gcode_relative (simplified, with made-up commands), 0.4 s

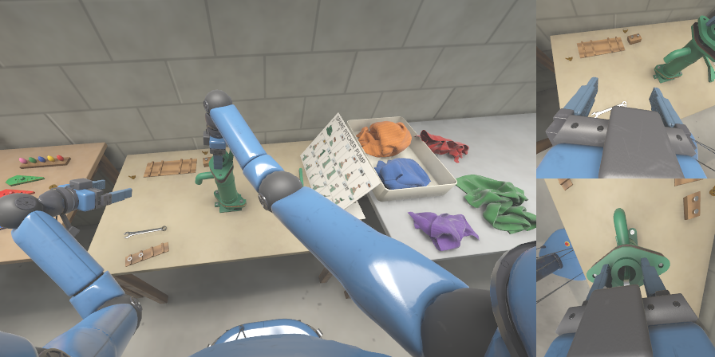R 668 107 294, 0 17 -99, 100 0 0, 54. L 562 424 308, 70 -33 -64, -42 -91 0, 94. Base. Camera 107 -8 856, 63 -7 -78, -11 -99 0

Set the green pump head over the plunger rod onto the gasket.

T1 G91 G1 X0.3 Y0.7 Z-3.6 A0.0 B0.0 C0.0 S43.6
